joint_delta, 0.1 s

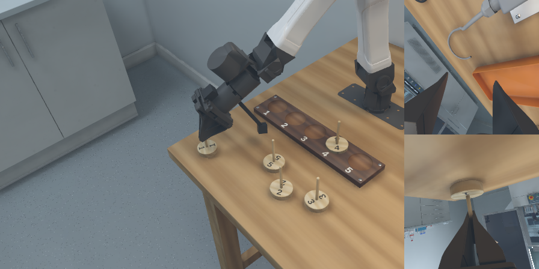R joints -22 10 127 -12 90 0, 479 -469 49, 76 -31 -57, 38 93 1, 4. L joints -11 -25 127 45 81 36, 325 301 132, 55 -4 -83, -58 70 -42, 75. Camera 802 170 724, -33 -66 -68, -81 56 -15

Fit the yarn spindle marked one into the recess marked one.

R499484488526500500496
